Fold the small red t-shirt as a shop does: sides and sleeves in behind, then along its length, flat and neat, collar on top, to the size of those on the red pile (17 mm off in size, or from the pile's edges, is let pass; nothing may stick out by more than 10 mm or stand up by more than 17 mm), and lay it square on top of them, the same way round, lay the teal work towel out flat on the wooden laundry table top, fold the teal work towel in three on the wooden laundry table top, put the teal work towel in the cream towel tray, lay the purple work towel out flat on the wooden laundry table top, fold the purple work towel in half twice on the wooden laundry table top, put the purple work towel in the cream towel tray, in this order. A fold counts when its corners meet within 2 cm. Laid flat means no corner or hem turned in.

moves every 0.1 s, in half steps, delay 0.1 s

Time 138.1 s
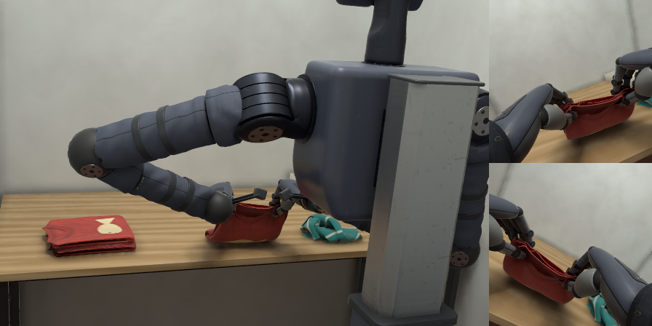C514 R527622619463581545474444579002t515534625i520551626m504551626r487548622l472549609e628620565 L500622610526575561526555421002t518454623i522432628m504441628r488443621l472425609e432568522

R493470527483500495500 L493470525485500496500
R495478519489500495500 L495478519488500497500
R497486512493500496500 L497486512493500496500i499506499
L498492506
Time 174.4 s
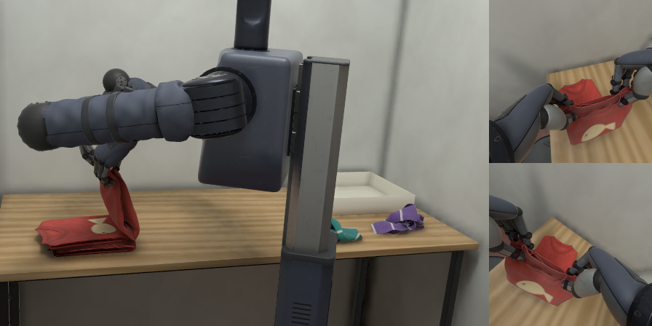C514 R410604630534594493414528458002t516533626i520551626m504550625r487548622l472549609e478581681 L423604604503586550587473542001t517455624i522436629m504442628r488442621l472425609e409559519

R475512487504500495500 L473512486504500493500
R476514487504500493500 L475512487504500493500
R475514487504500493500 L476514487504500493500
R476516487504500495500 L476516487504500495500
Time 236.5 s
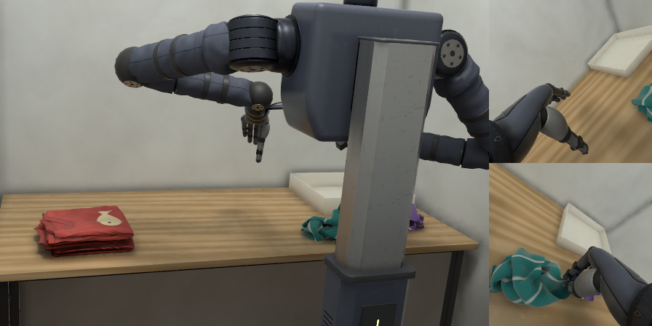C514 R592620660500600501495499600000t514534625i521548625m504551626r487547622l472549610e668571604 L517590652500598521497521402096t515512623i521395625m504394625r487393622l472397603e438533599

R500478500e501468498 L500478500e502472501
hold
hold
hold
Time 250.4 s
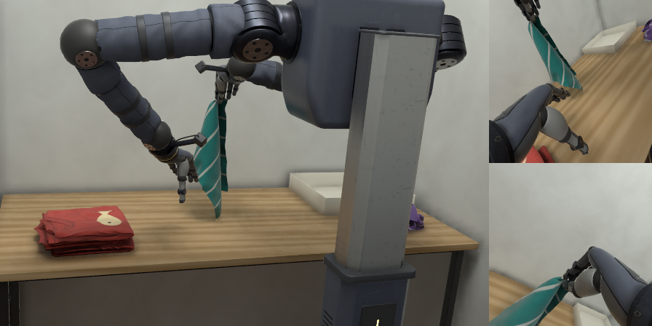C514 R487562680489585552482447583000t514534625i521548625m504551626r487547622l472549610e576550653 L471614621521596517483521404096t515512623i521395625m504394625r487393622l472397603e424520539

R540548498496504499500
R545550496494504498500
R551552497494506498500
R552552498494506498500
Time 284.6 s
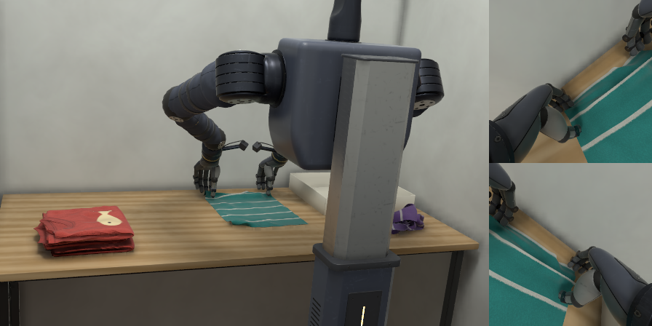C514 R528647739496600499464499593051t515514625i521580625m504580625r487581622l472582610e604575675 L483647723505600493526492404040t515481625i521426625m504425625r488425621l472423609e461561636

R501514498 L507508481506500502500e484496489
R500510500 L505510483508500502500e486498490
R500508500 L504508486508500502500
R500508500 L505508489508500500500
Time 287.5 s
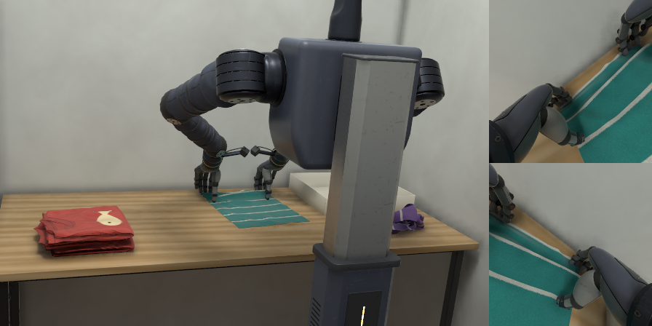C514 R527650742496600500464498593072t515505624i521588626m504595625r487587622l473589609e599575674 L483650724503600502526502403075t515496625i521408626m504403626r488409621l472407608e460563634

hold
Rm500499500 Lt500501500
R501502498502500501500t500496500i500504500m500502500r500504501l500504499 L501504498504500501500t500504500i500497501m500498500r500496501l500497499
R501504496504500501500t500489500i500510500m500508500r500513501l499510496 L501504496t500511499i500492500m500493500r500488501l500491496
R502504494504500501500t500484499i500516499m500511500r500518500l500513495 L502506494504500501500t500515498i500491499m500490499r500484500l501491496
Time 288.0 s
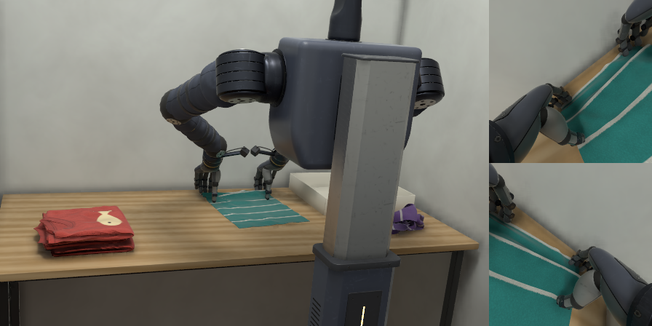C514 R527650742496600501464498593072t515505624i521589626m504595625r487587622l473589609e600575674 L483650724503600504526503403077t515497625i521407626m504404626r488410622l472409608e460563634

R502504492t500485498i500511499m500509500r500513499l500511495 L500506494502500501500t500513497i500490498r500487499l500492496
R504504493t501489497i500507499r500508499 L500504492t500509498m500496500l499493496
R504504493l500503498 L502504492t501506498
R504502493 L504502495
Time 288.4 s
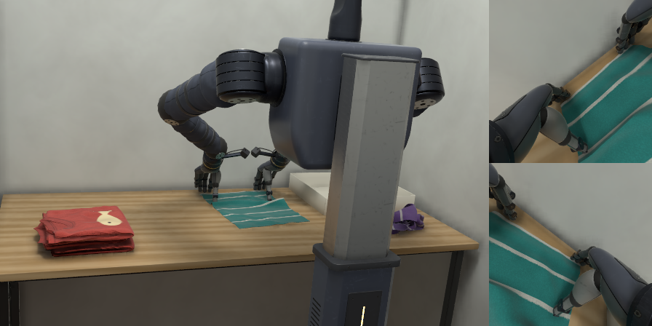C514 R528650741496600502464496593096t515486622i521605624m504606625r487606622l472603603e602576674 L483650723502600505526504404096t515513623i521394624m504394625r488393622l472399604e458563633

R502502492 L504502495
R502502494 L502502494l500497498
R502500494t500501500l500500501 L500500494t500499500
R502500494 L500500494t500498500
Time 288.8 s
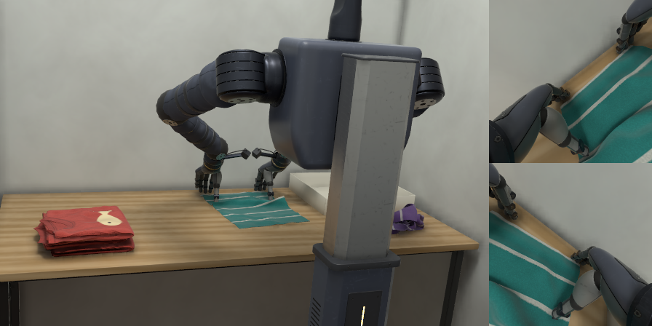C514 R528650740495600502464496593096t516485622i521605624m504606625r487607622l472604602e603576674 L484650722502600505526504403096t516516622i521394624m504394625r488393622l472398604e458563633

R502500494t499502500l499500500 L502502494t499498500
R501500496l500501500 Lt499497501
Rt500503501 Lt500497501
Rt500503501 Lt500496501
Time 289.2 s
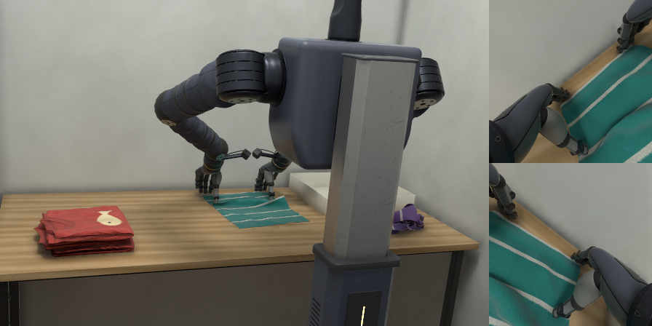C514 R529650738496600502464496593096t515487622i521605624m504606625r487607622l472603603e605577674 L484650721502600505526504404096t515513622i521394624m504394625r488393622l473399604e457563632

Rt500504501 Lt500495501
Rt500505501 Lt500495501
L499502502t500497500
R499502502
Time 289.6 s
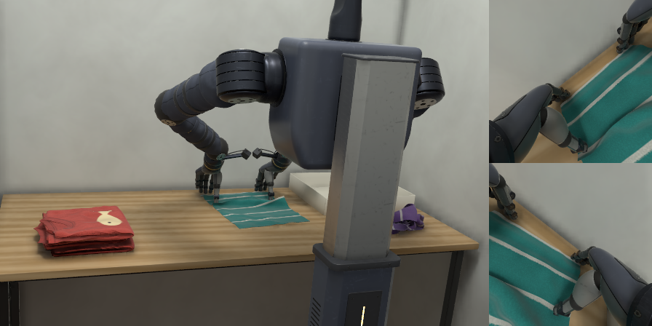C514 R529650738496600502464496593096t515491623i521605624m504606625r487607622l472604602e605577674 L484650721503600504526504404096t515509623i521394624m504394625r488393622l473399604e457563632

R499504502
hold
R499502502
Rt501501500
hold
R499500502t500514503i500495501m500494500r500494500l500496502 L499500502t500486504i500506502m500506500r500506500l499506503e501494504
R500492500t500519502i500489501m500488500r500488500l500491505 L500492500t500481503i500512502m500512500r500512500l500511505
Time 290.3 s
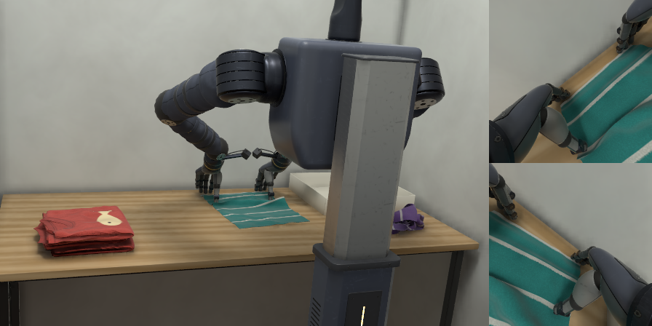C514 R529650738496600502464496593096t515491623i521605624m504606625r487607622l472604602e604577674 L484650721503600504526504404096t515509622i521394624m504394625r488393622l473399604e457563632

R500482500i500486501m500488500r500489500e511488507 L500482500t500483502i500511501m500511500r500512500l500511505
R501472496i500489500m500488500r500489500e516484511 L501470496t500492499i500510499m500512500r500512500l500512502
R503466490t500507500i500489500m500488500r500489500l501491503 L504464493t500495499i500508499m500512500r500512500l500512501
R509472484t500507500i500489500m500488500r500489500l500489503 L507472483t500493500i500511500m500512500r500512500l500506500
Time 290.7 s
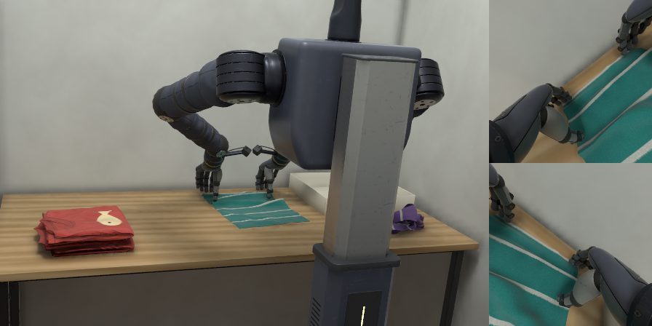C514 R529647738496600502464496593067t515509625i521591626m504592625r487593622l472596607e606575675 L484647720502600505526504404069t515491625i521407626m504407625r488407622l473413610e455560632

R513480476500498500500t500507500i500489500m500488500r500489500l500490502 L514482473500498500500t500492500i500513500m500512500r500512500l500502499
R521484460498496499500t500500499i500499500m500499500r500493500l500492500 L520484456500496500500t500498500i500510500m500505500r500505500l500501499
R528482443t500497500i500499500m500499500r500498500l500496500 L529480439498496499500t500498500i500505500m500505500r500504500e470488480
R532482434500496500500t500498500i500498500m500499500r500497500l500496500 L533482430498494499500i500501500m500502500r500502500e474492481
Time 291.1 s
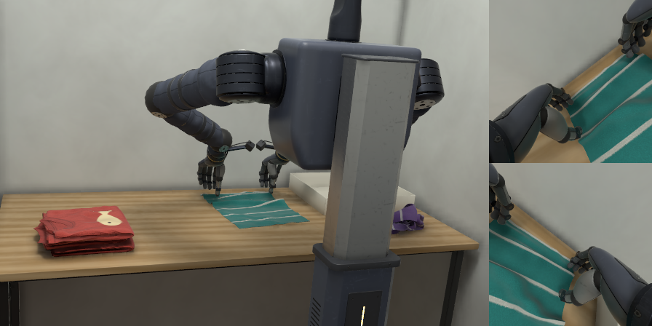C514 R531642733496600502463496593048t516516625i521579626m504579625r487580622l472583610e614574675 L487642715502600505527504404048t515484625i521422625m504421626r488421622l473420609e450558629

R533486430498494499500t500505499i500494499m500496499 L536484427498494499500t500501500i500501500r500501500e478496482
R535492431498494499500t500504500i500497500m500496500 L537492425498494499500t500498500i500502500m500501500r500501500e482502483
R535496433498496499500t500504500i500498500m500498500 L534498426498494499500t500499500i500501500e486506484
R533504432498496499500t499499500i500501500 L534504426498494499500e492514485
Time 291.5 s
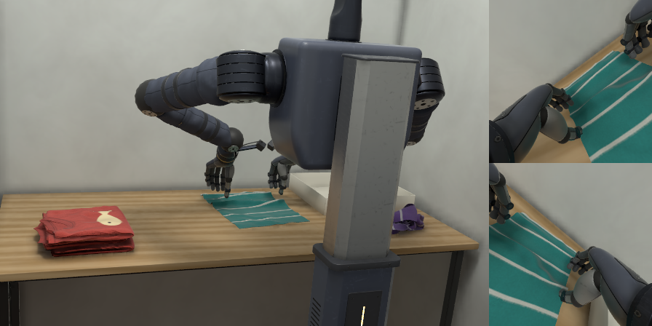C514 R540638716496600502460496591044t516517624i521576625m504577625r487577622l472579609e630574672 L495638697502600505532504405045t515484625i521424625m504423626r488423622l473421609e444558624

R533510432498494499500t499500500 L534510426498494499500e495518486
R533518430496494499500 L534518426498496499500e501522490
R532522434496494499500 L534522428498496499500e505526491
R529526438498494499500 L533526432496494499500e508532492
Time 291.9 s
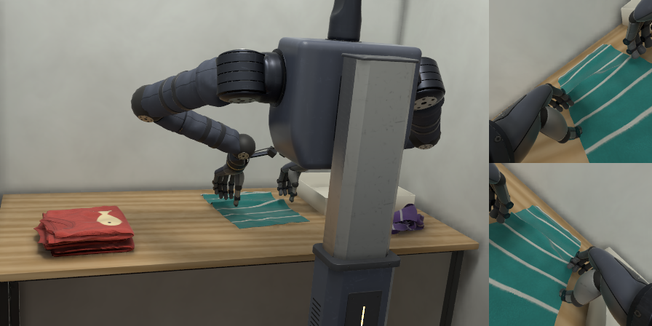C514 R546640703496600501457498590044t515517624i521577625m504576625r487577622l472579609e637575668 L502640683503600504536503407045t515483625i521424625m504424626r488423622l473421609e444561622

R527528445498494499500 L529528439e510532492
R519522460 L520522456498498499500e510524494
R511516476 L513516475500498500500
R505518489 L505518489
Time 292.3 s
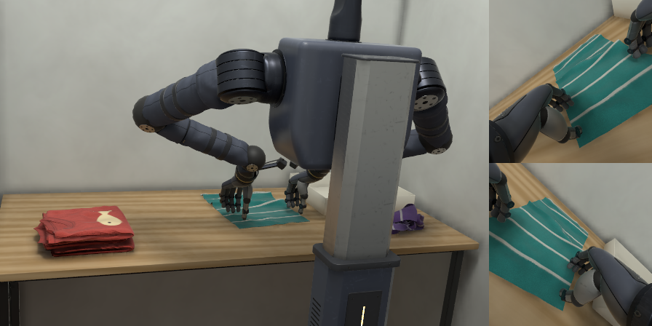C514 R552645692496600499453499588044t515518624i521577625m504576625r487577622l472579609e643577664 L508645670503600503539502408045t515483625i521424625m504424626r488423622l473421609e445567620

R501520498 L501520498
R500516500 L500516500
R500510500 L500512500
R500506500 L498506499
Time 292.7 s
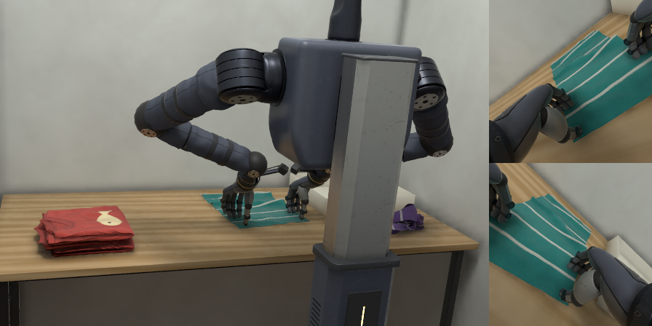C514 R552650690496600499453499588044t515518624i521577625m504576625r487577622l472579609e643579662 L508649669503600503539501408045t515483625i521424625m504424626r488423622l473421609e446570620

L500504500
hold
L500502500
Rt501500500
Lt500499499
R501502498
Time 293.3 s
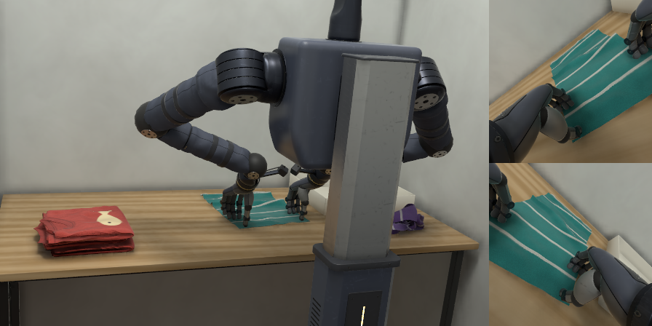C514 R552650690496600499453499588044t515517624i521577625m504576625r487577622l472579609e643579662 L508650669503600503539501408044t515483625i521424625m504424626r488423622l473421609e447570620

R501502496 L501502496
R505502491 L505502491
R508502486t501499500 L507502483
R510502480 L510502480m499500500
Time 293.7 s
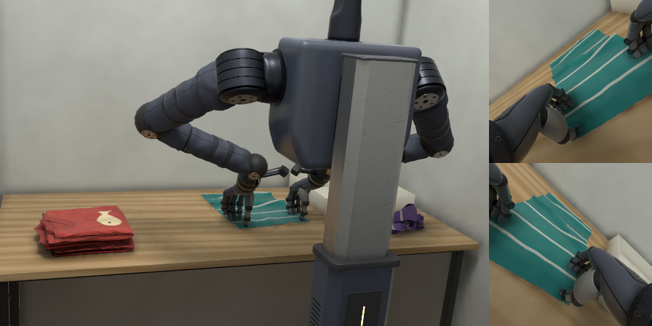C514 R553650689496600499453499588044t515518624i521577625m504576625r487577622l472579609e644579661 L509650667503600503539502408043t515482624i521424625m504423625r488423622l473421609e447571619

R512502478 L510502478t500501501e503502503
R512502478 L510502478e503502503
R510502480t499499500 L510502478m500501500
R510502478e509496496 L510502478
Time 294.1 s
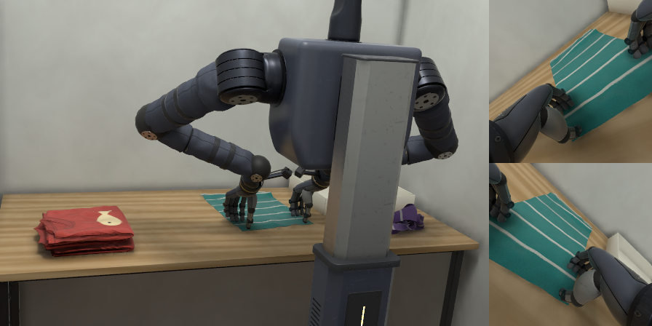C514 R555650684496600499453499588044t516518624i521577625m504577625r487577622l472579610e647579660 L511650663503600503539502408043t515481624i521424625m503423625r488423622l473421609e447572619

R510502478 L510502478
R510502480t499499501 L510502480t499502500
R509502484 L509502484
R507502489 L507502489m501501500
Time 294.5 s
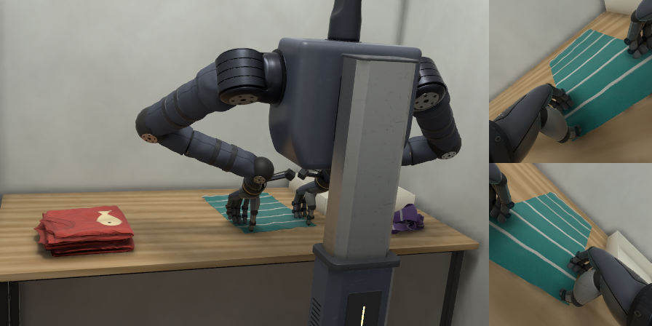C514 R557650680496600499453499589043t515518625i521577625m504577625r487577622l472579610e649579659 L513650659503600503539502408043t515482624i521424625m503424625r488423622l473421609e448573618

Rt500498500 Lt500502500
hold
Rt500497500 L500502500
hold
R500500500 L500500500t501502500
R500494500 L500492500m500500499
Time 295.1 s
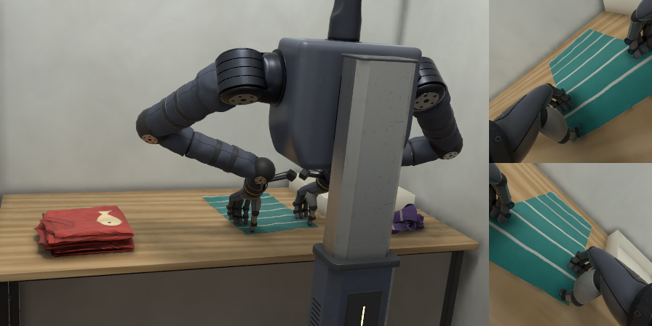C514 R557650679496600499453499588044t515517625i521577625m504577625r487577622l472579609e649579658 L513650658503600503539501408044t514483624i521424625m504424625r488423622l473421609e448573618

R499486502 L499484502t501501500
R498476506t501500500 L498478506t500499500m500499500
R495470511t500501500 L495472509
R491462516 L491462516e491472510
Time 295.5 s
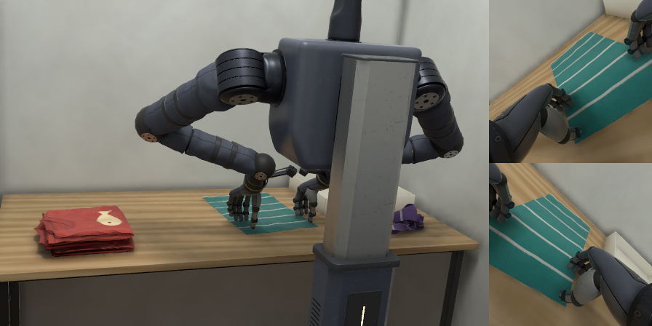C514 R557646680496600499453499588046t515516625i521577625m504576625r487577622l472579609e649578659 L513646659503600503539501408045t515484624i521424625m504424625r488423622l473421609e447572618

R488458522 L487456524
R486458529 L486458527
R483462533 L485462531
R482464535 L484464537
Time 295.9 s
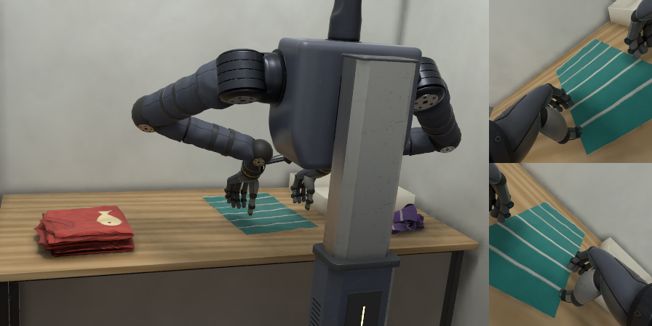C514 R554637686496600499453499588045t515517625i521577625m504576625r487577622l472579609e648574663 L510636665503600503539501408045t515483624i521424625m504424625r488423622l473421609e444565620

R482468537e484482522 L481470538
R485478533e485484519 L485478533
R489488524 L487486524
R495494511
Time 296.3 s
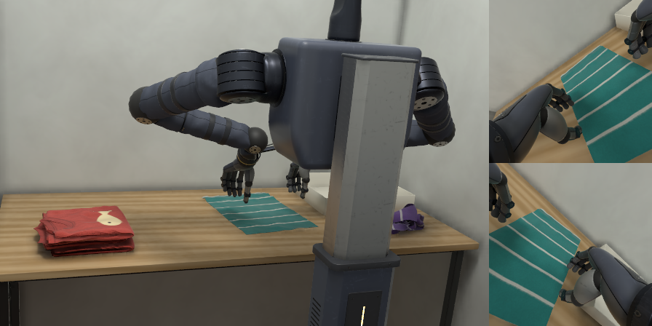C514 R551632693496600499453499588045t515517625i521577625m504576625r487577622l472579610e645571666 L507632671503600503539501408045t515483624i521424625m504424625r488423622l473421609e442561621

L499498502
hold
hold
R500500500
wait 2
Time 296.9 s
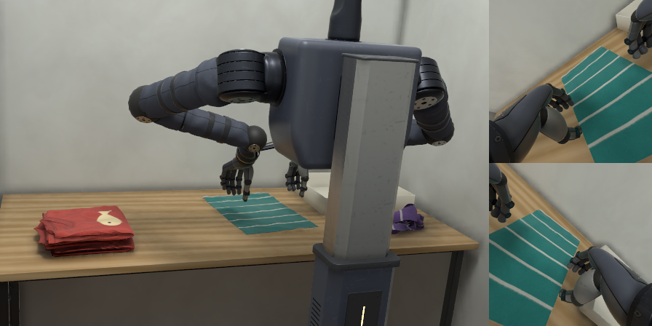C514 R551631693496600499453499588045t515517625i521577625m504576625r487577622l472579610e645571667 L507631672503600503539501408045t515483624i521424625m504424625r488423622l473421609e442560621

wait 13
R498510501 L498510501
R498524501 L497524503
R497534503 L496534505e508512502
R496540505 L496540505e508512502
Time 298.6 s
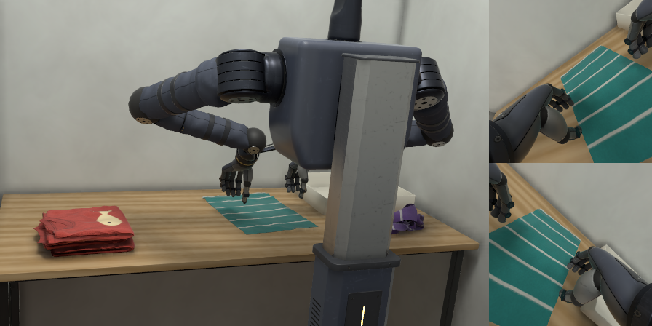C514 R550634694496600499453499588045t515517625i521577625m504576625r487577622l472579609e644572666 L506634672503600503539502408045t515483624i521424625m504424625r488423622l473421609e442562620

R495542505 L494542507
R497542503502502501500 L495542505
R497536503 L495536503
R498528501 L497528503
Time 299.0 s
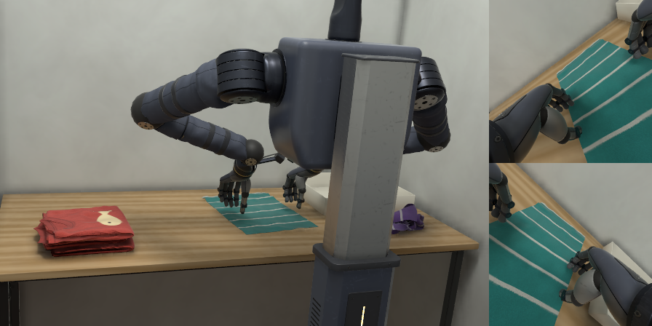C514 R550643695496600499454499589045t515517625i521577625m504576625r487577622l472579610e642576665 L505643674503600503539501408045t515483624i521424625m504424625r488423622l473421609e444565620

R498524501 L499524502
R500522500 L500520500
R500516500 L500516500
R500510500 L500512500
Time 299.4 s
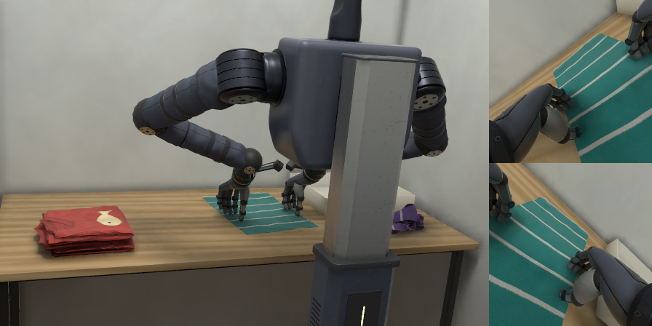C514 R549648695496600500454498589045t515517625i521577625m504576625r487577622l472579610e640579664 L505648674503600503539501408045t515483624i521424625m504424625r488423622l473421609e445568620

R500506500 L500508500
R500504500 L500504500
Rt500501500 Lt500499500e502496507
Re498496506
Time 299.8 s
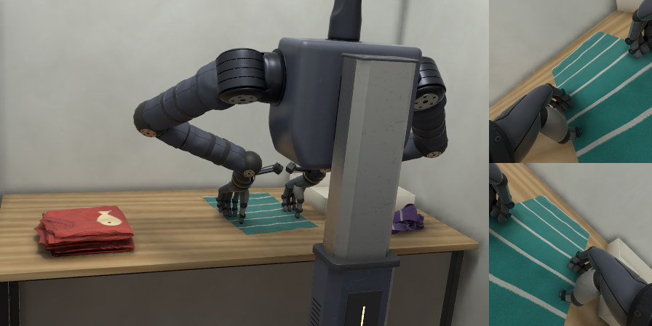C514 R549650695496600500454498589045t515517625i521577625m504576625r487577622l472579610e640579663 L505650674503600503539501408045t515483624i521424625m504424625r488423622l473421609e446569619

hold
Rt501501499
Rt501505499i500496500m500496500r500495500l500497500 Lt500496500i500504500m500504500r500504500l500506500
Rt501505500i500495500m500495500r500494500l500496500 Lt500495500i500505500r500505500
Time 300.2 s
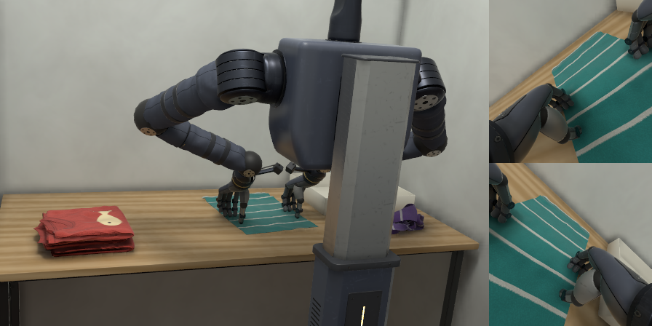C514 R549650695496600500454498589044t515517624i521577625m504576625r487577622l472579610e640579664 L505650674503600503539501408044t515483624i521424625m504424625r488423622l473421609e446568620

R499502502m500495500r500494500 L499502502t500495500i500505500m500505500r500505500l500506500
Rt500503500i500496500m500495500r500494500l500496500 L497502503t500495500i500505500m500505500r500505500l500506500
R499502504t500504500i500496500m500495500r500494500l500496500 L497502503i500505500r500505500
Rt500504500i500496500m500495500r500494500l500496500 L496502505t500495500i500505500m500505500r500505500l500505500
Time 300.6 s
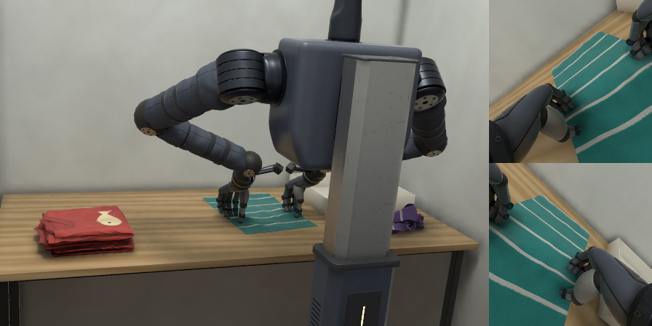C514 R549650695496600500454498589035t515521624i521571625m504571625r487570622l472575609e640579664 L505650674503600503539501408034t515479624i521430625m504429625r488429622l473429609e446568620

R498502506t500504500i500496500m500495500r500494500l500495500 Lt500495500i500505500m500505500r500505500l500505500
Rt500505500i500496500m500495500r500494500l500495500 L499502504t500495500i500505500r500505500
R499502504t500505500i500496500m500495500r500494500l500495500 L499502504t500495500i500505500m500505500r500505500l500504500
R499502504t500505500i500496500m500495500r500494500l500494500 Lt500494500i500505500m500505500r500505500l500504500
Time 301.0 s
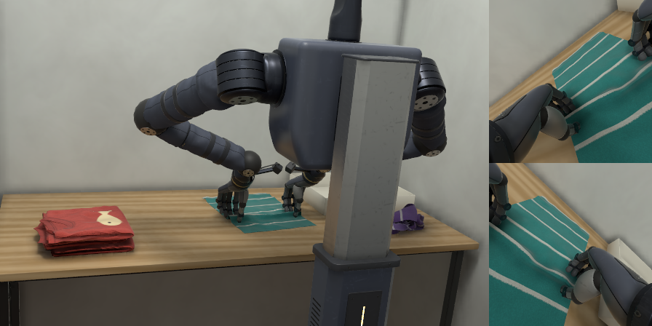C514 R549650696496600500454498589024t515525624i521565625m504564625r487561622l472568610e639579665 L505650675503600503539501408023t515474625i521437625m504435625r488436622l473435609e446568620

R499502504t500505500i500496500m500495500r500494499l500494500 L497502503t500494500i500505500m500505500r500505500l500504500
R499502504t500505500i500495500m500495500r500494499l500494500 L497502503t500494500i500506500m500505500r500505500l500504500
R499502504t500505500i500495500m500495500r500494500l501494500 L497502503t500494500i500506500m500505500r500505500l500504500
R499502504t500506500i500495500m500495500r500495500l501494500 L499502504t500494500i500506500m500505500r500505500l500504500
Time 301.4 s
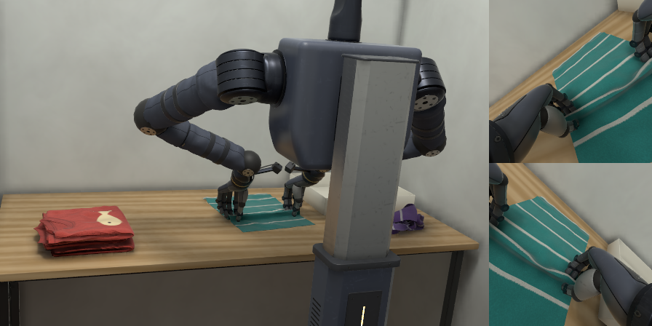C514 R549650697496600500454498589013t515530625i521560625m504558625r487553621l472560610e639579665 L504650676503600503539501408011t515468625i521444626m504441625r488443622l472440609e446568620

R499502504t500506500i500495500m500495500r500495500l500494500 L499502504t500493499i500507499m500505500r500505500l500504500
R498504506t500507500i500494500m500495500r500496500l500494500 L497502503t500493499i500507498m500505500r500506500l500504500
Rt500507500i500494500m500495500l500494500 L497502503t501493500m500505500r500506500l500504500
Rt500508500i500494500m500495500l500495499 L497502503t501495500m500505500r500505500l500504500
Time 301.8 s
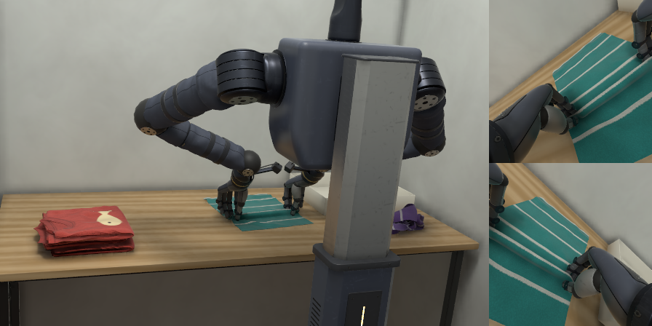C514 R548650697496600500454498589004t515535625i521554626m504552626r487548622l472553610e639579665 L504650676503600503539501408001t514464625i521450625m504447626r488449622l472446609e446568620

R501504502t500503499i500493499m500494500 Lt501498499m500506500l500505500
Rt500509497i500495498m500497498 Lt501492498i500502500m500502499
Rt500515495i499493497m500496497 Lt501486496i499504499m500502498
Rt501521494i499491497m500496498 Lt501480494i499507497m500503497
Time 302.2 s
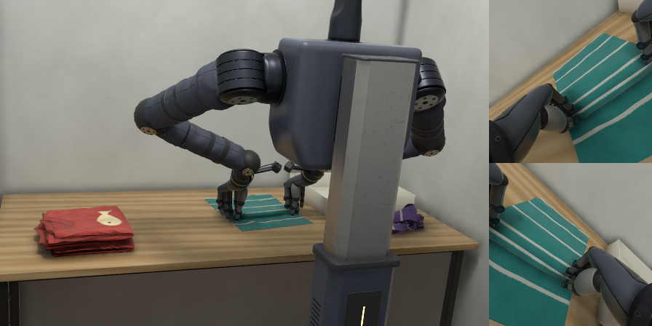C514 R548650698496600500454498589000t516535626i522552626m504549626r487547622l472549609e639579665 L504650677503600503539502408000t515464626i521449626m504450626r488453622l472451609e446568620

Rt501520494m501496498 Lt501480494
hold
hold
hold
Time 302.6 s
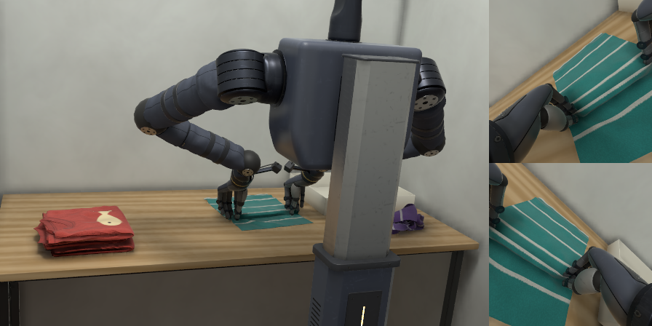C514 R548650697496600500454498589000t516537626i522552626m505549626r487547622l472549609e639579665 L504650676503600503539501408000t515461626i521447626m504448626r488453622l472451609e446568620

R502500501m500495498 L498498501t501483494
R499494502502500501500 L497494503502498501500
R498486506503500503500 L496484505506498502500
R498476508505500505500 L496474505508500502500
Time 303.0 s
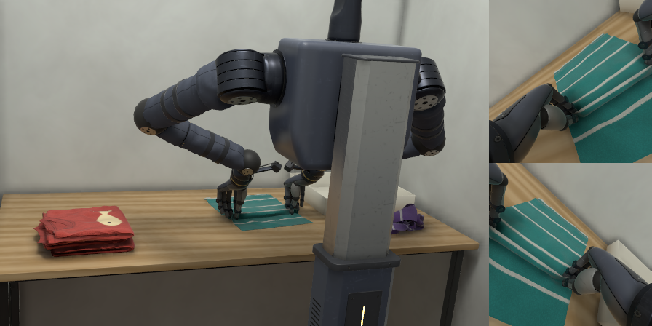C514 R548648698495600501454497589000t516537626i522552626m504549626r487547622l472549609e639578665 L504648677502600505540503408000t515460625i521447626m504448626r488453622l472451609e445568620

R498468508509500506500 L496468507510502503500
R495466509511500507500 L495466511512500503500
R495468511511500507500 L495468511514500504500e495486503
R494468513511500507500 L494468513513500506500
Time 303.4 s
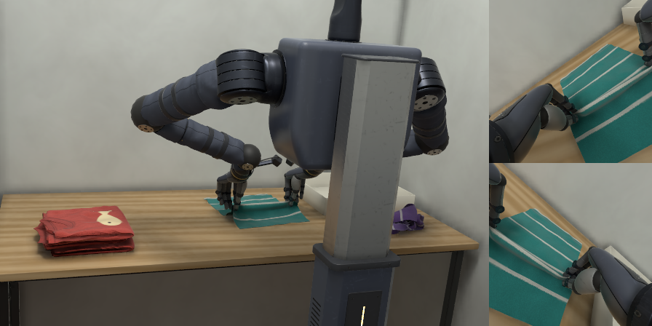C514 R547641700490599508454488588000t516537626i522552626m504549626r487547622l472549609e641577665 L503641679500599513539512409000t515460625i521447626m504448626r488453622l472451609e444565620

R494468515513500506500 L492468512513500506500
R494468515513500506500 L492468514513500506500
R494468513512500508500 L492470514513500506500
R494470513514500508500e506492502 L494470513513500506500
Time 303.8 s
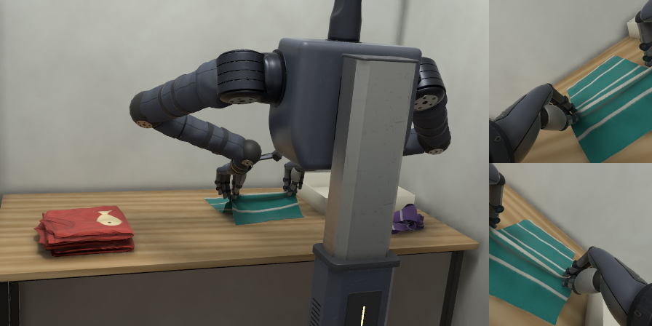C514 R545634704485597517455478587000t516537626i522552626m504549626r487547622l472549609e643577664 L501634683496597523538522410000t515460625i521447626m504448626r488453622l472451609e443563620

R494470515515500506500e504494501 L494470513515500506500
R494470515513500506500e502498499 L494470515515500506500
R494474515512500508500e503502497 L492472514513500506500
R494476513511500507500 L492476512511500505500
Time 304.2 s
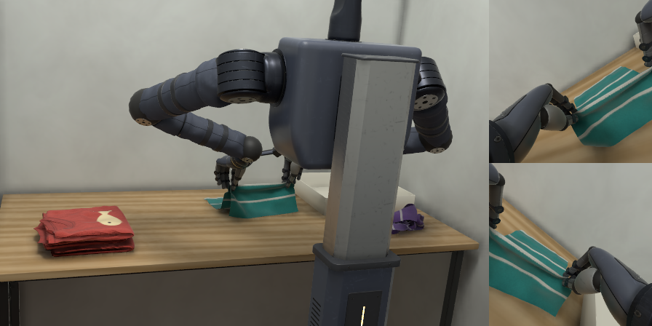C514 R544628707480594527457467584000t516537626i522552626m504549626r487547622l472549609e643576664 L499627686492594532537533413000t515460625i521447626m504448626r488453622l472451609e442562620

R495482509509500505500 L495482509509500505500
R496488505 L498488506
R499496502 L499496502502500501500
R499498502502500501500
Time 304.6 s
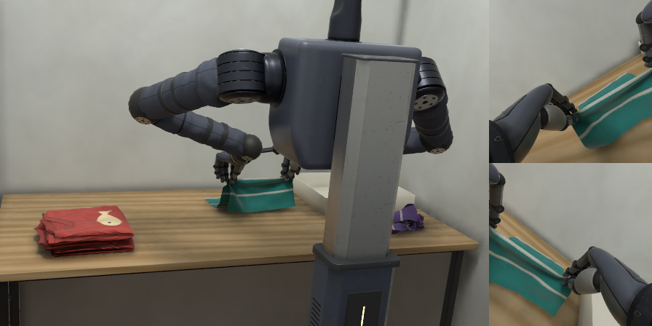C514 R543625709478593531457463582000t516538626i522552626m504549626r487547622l472549609e643576664 L499625688490593536536538415000t515460625i521447626m504448626r488453622l472451609e442561620

hold
hold
hold
hold
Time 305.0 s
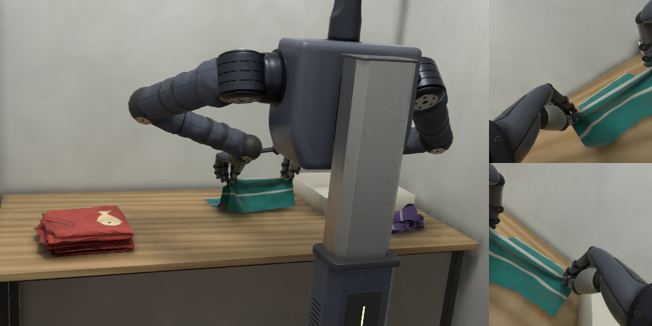C514 R543625709478592531457462582000t516538626i522552626m504549626r487547622l472549609e643576664 L499625688490593537536538415000t515460625i521447626m504448626r488453622l472451609e442561620

R501498498
hold
hold
hold
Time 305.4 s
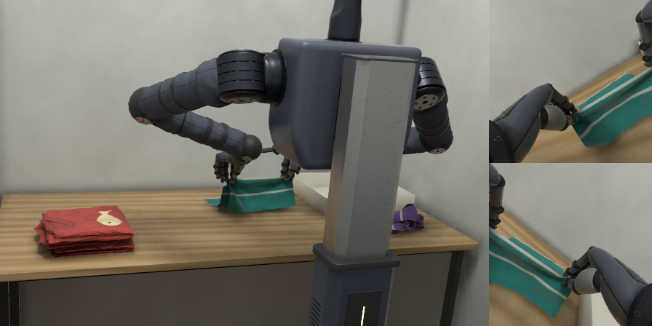C514 R543625709478592531457462582000t516538626i522552626m504549626r487547622l472549609e644576664 L499625688490593536536538415000t515460625i521447626m504448626r488453622l472451609e442561620

hold
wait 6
R501502498505500504500 L500502500506500502500
R502504499511500507500 L500504500514500504500
R502506499518500511500 L501506498521500508500e508516500
